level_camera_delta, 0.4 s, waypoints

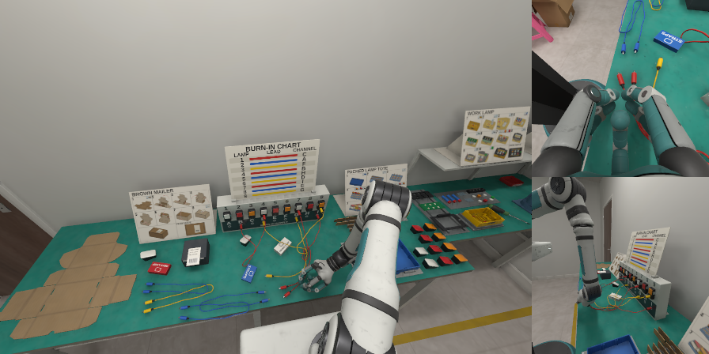R 170 945 376, -75 61 -26, 28 64 72, 20, tips 0 -16 146, 16 -5 147, 10 13 147, 12 -17 93, -15 -5 147. Base. Camera 1010, 0 64 77, 100 0 0

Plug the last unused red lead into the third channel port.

R452530489500502499499t500500500i501500500m500500500r500499500l500500500 B500500500
